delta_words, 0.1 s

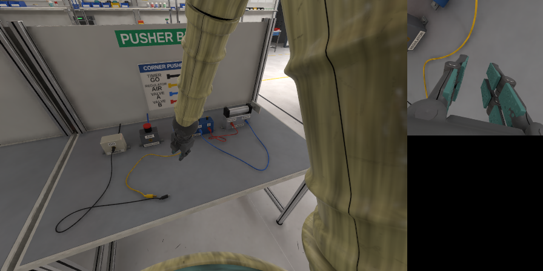R -107 497 497, -21 92 35, 72 38 -58, 34. Base. Camera 1428, 0 63 78, 100 0 0

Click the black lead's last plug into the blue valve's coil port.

R left 26 down 4 near 53 tipnear 6 cw 14 tipleft 7 B500500500
